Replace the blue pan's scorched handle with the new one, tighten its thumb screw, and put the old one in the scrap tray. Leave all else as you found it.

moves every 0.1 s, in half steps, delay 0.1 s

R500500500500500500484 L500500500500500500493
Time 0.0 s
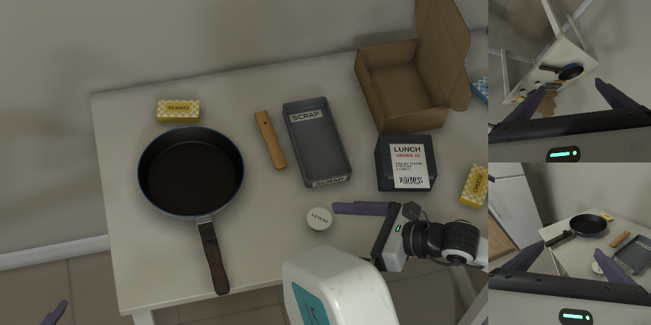C557 R538825419416547529541519589128e658830381 L442800362516558580409477536128e410830287

R493506529499506496500 L503518523495504503500
R483514574496514491467 L507544559486510507484
R476518605494520488500 L510562582486524507500
R476520612495522487460 L515566586495540503487
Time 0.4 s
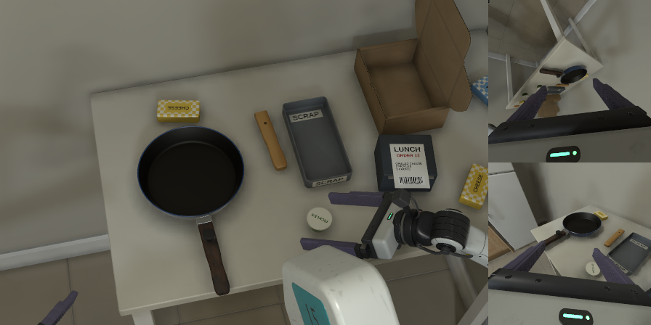C557 R535827432422552535550519585100e648833391 L443808373521565573414477546112e409826285

R478522604493524484479 L520556583510552500500
R478524596493528484485 L524542585523556497492
R483526574494530482500 L523528579526550494500
R492528543496532483500 L519516562524540495500e491476510
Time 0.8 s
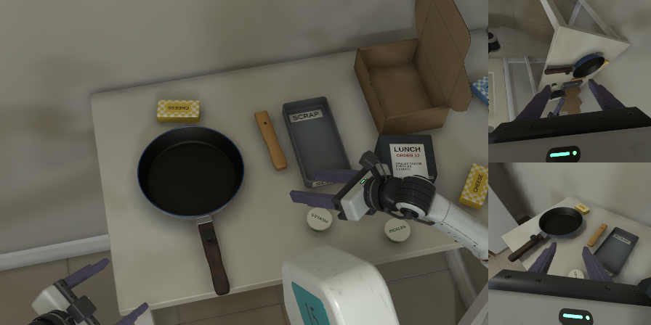C557 R530833452437563545567516572066e632833404 L448818391550557566437471572096e409826287

R497526522496534483500 L515510551523532497500e490466510
R499526514496534483496 L512510548521530497493e491488531
R502524517497532485500 L510512545518528502500e496524561
R507524516499530485500 L515510542514526509500e502542580
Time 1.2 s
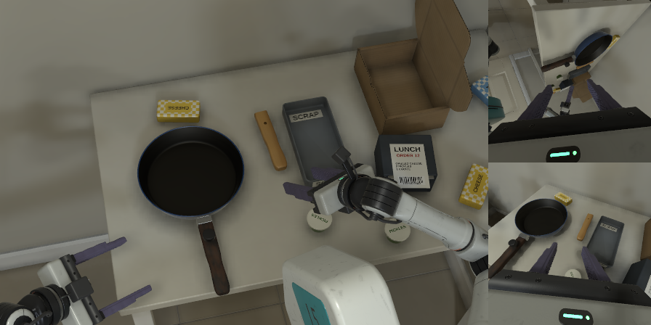C557 R530838457458571556584508553062e621831409 L451821401565547559455461580089e407824294

R509522514499530485500 L517512541511526515494
R506518512498524489500 L520518539506526526500
R504512509498516491500e477484511 L522524540501526541495
R505506505499508496500e492486506 L525524534498524555500
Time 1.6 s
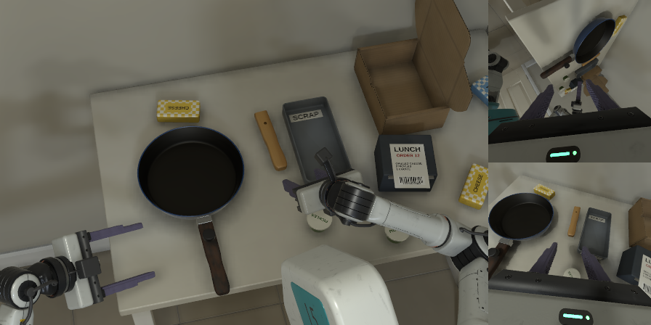C557 R531842459475575562593500537062e614829412 L455825410566558548482451585078e409828316

L522524530496520561494
R500500498500500500500 L518522527496520561500
L518520527497524559495
L523520526498530553500e529458579
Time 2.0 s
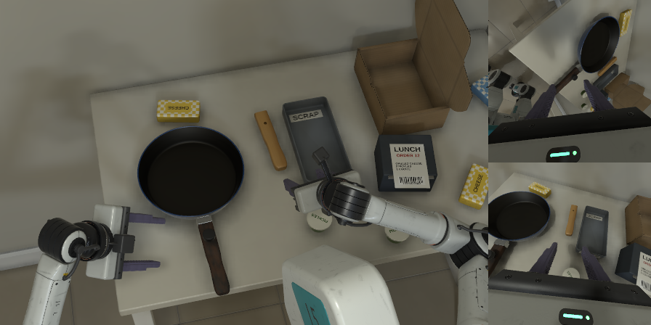C557 R532842459476575562593500536062e613828413 L460830416541584536520454587067e413820337

L527520525498536547497e526452564
L528522523497540540500e525444553
L530522523498546536496e530452550
L532522524497554530500e531456546
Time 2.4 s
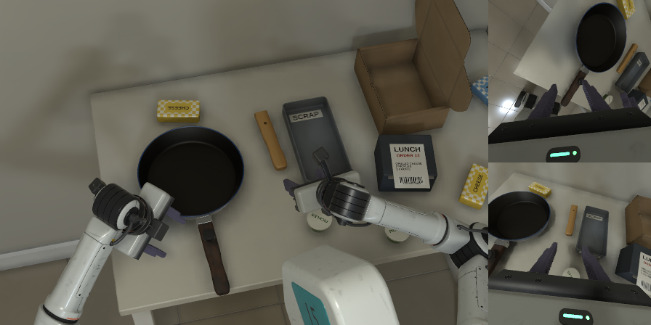C557 R532842459476575562593500536062e613828413 L466835422521595524558468575060e420809350

L534524522495560523497e533464544
Re502500500 L534524520494562519500e539468544
L536522521492564519496e544466543
L536524521492564519500e549474544
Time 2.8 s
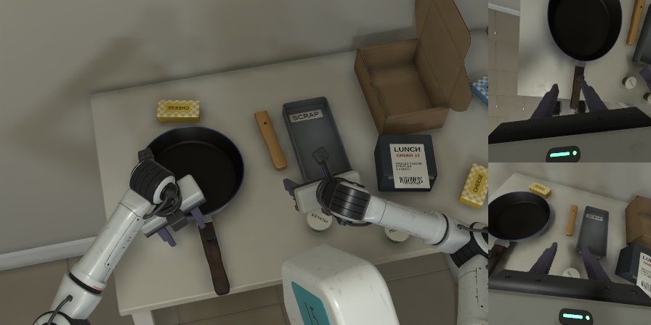C557 R532842459476575562593500536062e614828413 L474840426513599511590484541053e428801360

L536524523492564517497e554472543
L532522520492558517500e550476534
L527518516494552515500
L518512512498538510500
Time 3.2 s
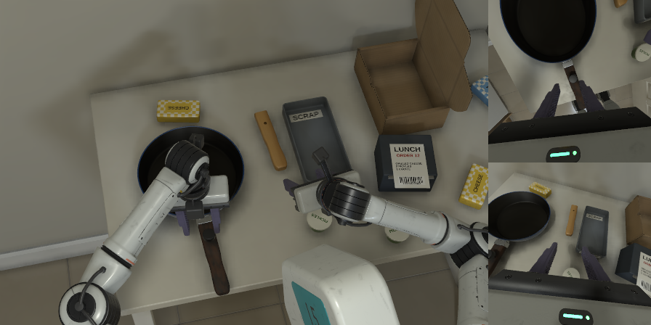C557 R532842459476575562593500536062e614828413 L481845431503600501600497498050e440796369

L510508509499522506500
hold
hold
L500500500500500500500
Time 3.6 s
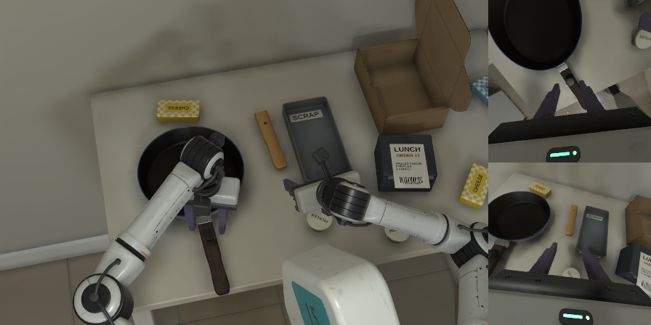C557 R532842459476575562593500536062e614828413 L482846432500600500599500488050e443796370

hold
L502504500
L502520500
L502538500
L502546502
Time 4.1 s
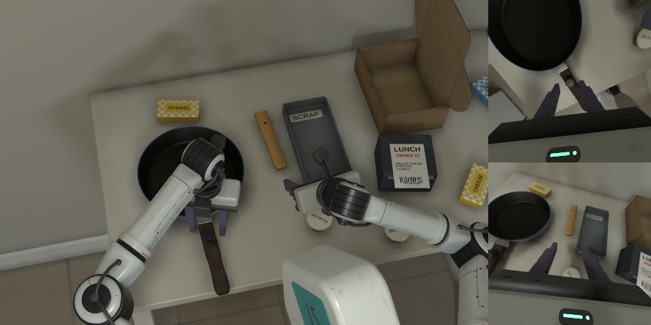C557 R532842459476575562593500536062e614828413 L482850432500600500599500488050e442798370

L502546500
L502530500
L500510500
hold
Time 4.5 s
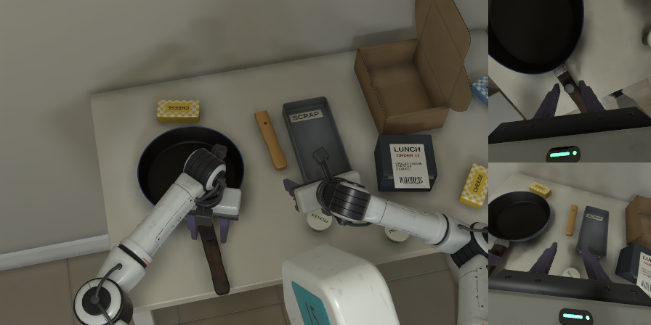C557 R532842459476575562593500536062e614828413 L483857432500600500599500488050e442802370

L500498500500500500460
L500500500500500500460
L500500500500500500460
hold
L500500500500500500460
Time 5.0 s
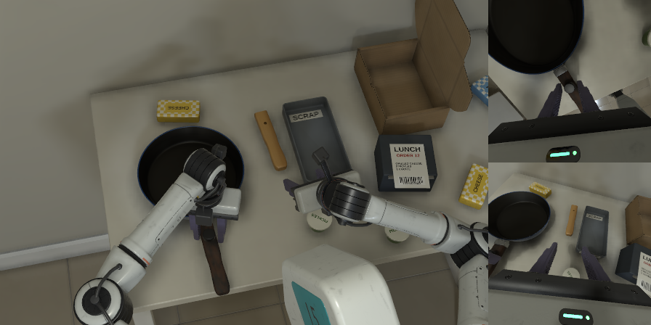C557 R532842459476575562593500536062e614828413 L483857432500600500599500488026e442802370

hold
hold
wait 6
L500500500500456500500
L500500500500412500500
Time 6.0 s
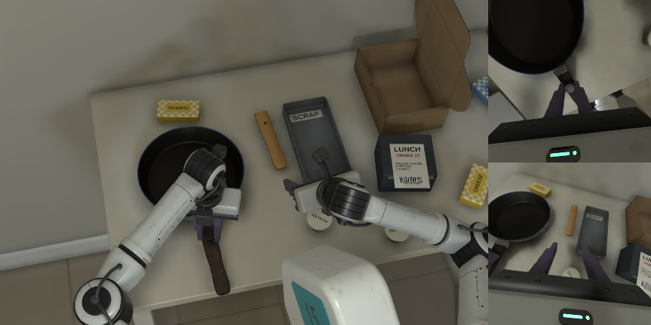C557 R532842459476575562593500536062e614828413 L483857432500600500600500501024e442802370

L500500500500396500500
L500500500500394500500
L500500500500394500500
L500500500500394500500
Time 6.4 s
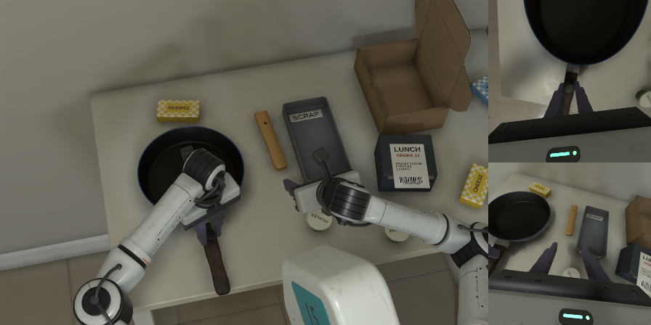C557 R532842459476575562593500536062e614828413 L483857432500600500570500572024e442802370

L500500500500394500500
L500500500500394502500
L500500500500396502500
L500500500500396502500
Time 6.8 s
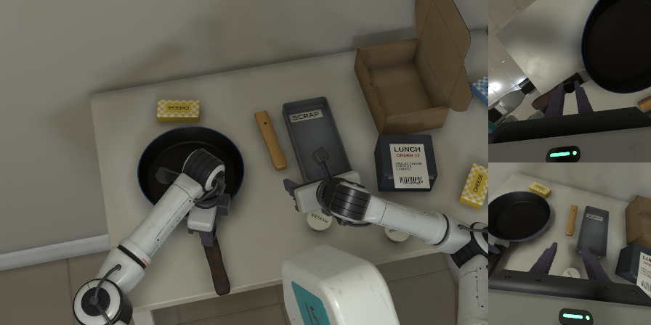C557 R532842459476575562593500536062e614828413 L483856432500600500497500600024e442802370

L500500500500394502500
L500500500500394502500
L500500500500394500500
L500500502500394500500
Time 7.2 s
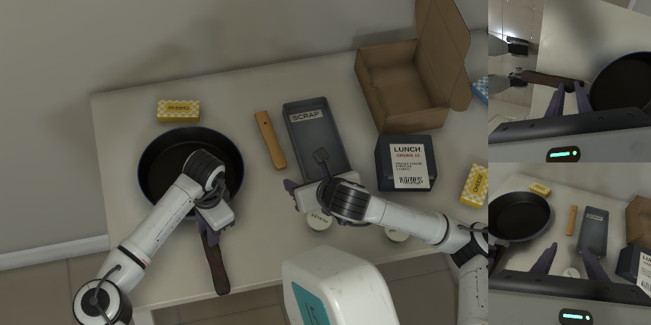C557 R532842459476575562593500536062e614828413 L483856432500600500426500568024e441802370

L500500502500394500500
L500500502500394500500
L500500502500394500500
L500500502500394500500
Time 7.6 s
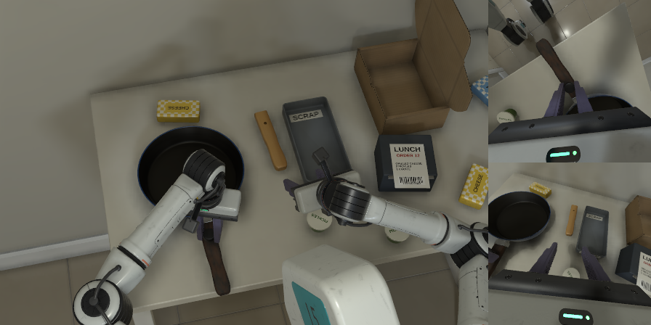C557 R532842459476575562593500536062e614828413 L483856432500600500400500494024e442803370

L500500502500394500500
L500500502500396500500
L500500502500396500500
L500500502500394500500
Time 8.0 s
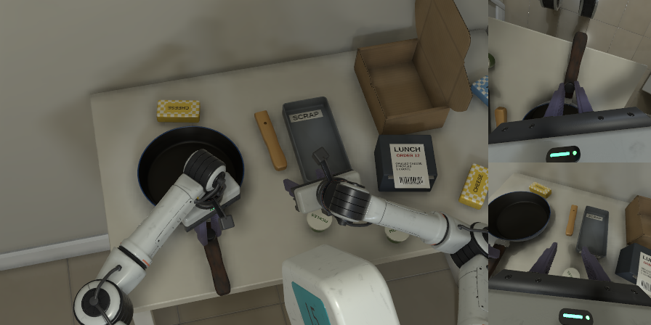C557 R532842459476575562593500536062e614828413 L483856432500600500434500425024e442803370

L500500502500394500500
L500500502500394500500
L500500502500394500500
L498500502500402500513
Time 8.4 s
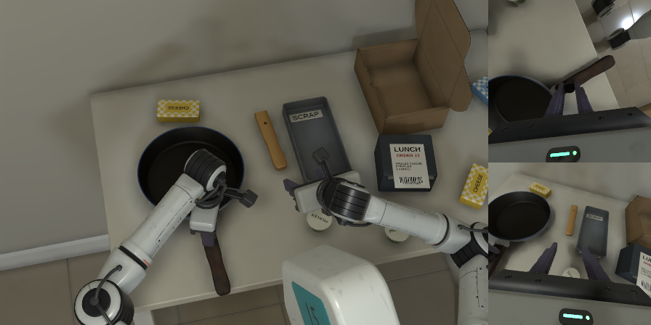C557 R532842459476575562593500536062e614828413 L483856432500600500508500400024e442803370

L498500502500438500500
hold
L500500500500496500500
hold
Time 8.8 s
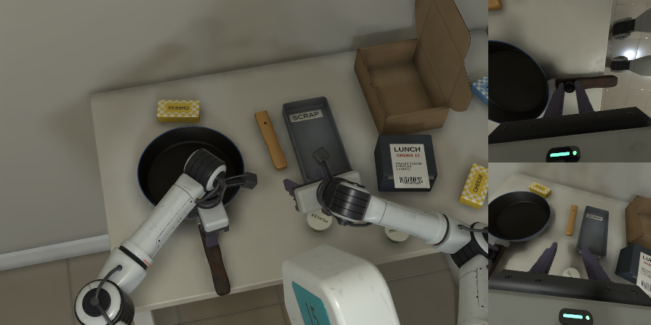C557 R532842459476575562593500536062e614828413 L483856432500600500535500406037e442803370

L500500500
L500500500500508500500
L500500500500546500500
L500500500500584500500
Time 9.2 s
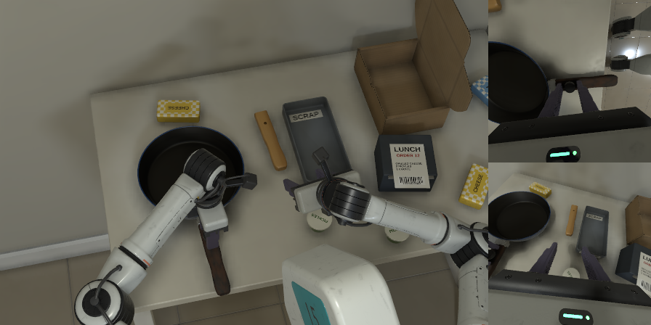C557 R532842459476575562593500536062e614828413 L483856432500600500521500402037e442803370

L500500500500602500500
L500500500500606500500
L500500500500606500500
L500500500500606500500
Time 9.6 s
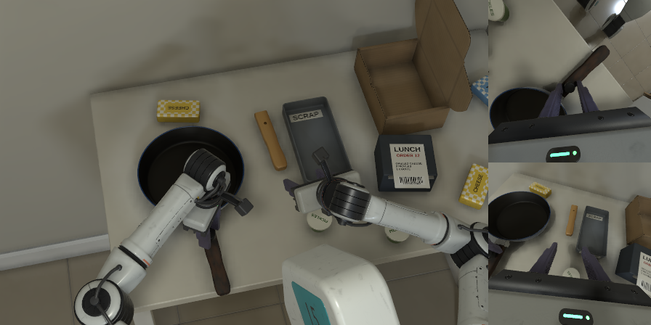C557 R532842459476575562593500536062e614828413 L483856432500600500446500416037e442803370

L500500500500604500500
L498500500500604500500
L498500500500606500500
L500500500500606500500
